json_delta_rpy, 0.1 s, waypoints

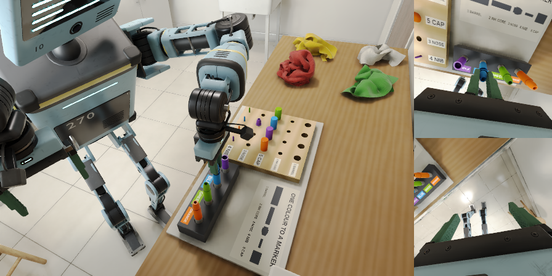R 461 -196 290, 0 0 -100, 0 -100 0, 110. L 543 145 136, 1 1 -100, 41 -91 0, 16. Base. Camera 910 -143 702, -58 42 -70, 66 75 -9

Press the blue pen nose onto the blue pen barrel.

{"right": {"position": {"x": 0.5, "y": 0.5, "z": 0.1}}, "left": {"position": {"x": 0.0, "y": 0.0, "z": -7.4}, "rotation": {"roll": -0.3, "pitch": 0.5, "yaw": 0.0}, "grip": 0.00}}
